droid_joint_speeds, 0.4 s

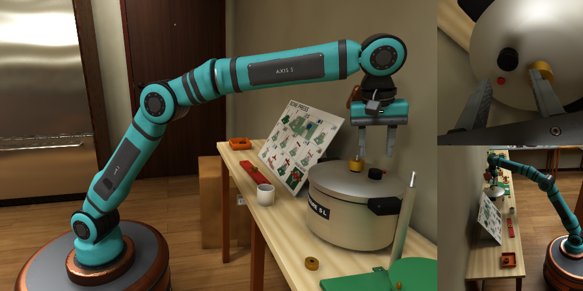R joints -25 32 50 6 92 -90, 885 403 238, 5 15 -99, -90 -42 -11, 45. Camera 1087 -311 464, -69 66 -31, 69 72 -1

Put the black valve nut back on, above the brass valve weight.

[-0.04, 0.10, -0.10, -0.19, 0.17, -0.34, 0.59]
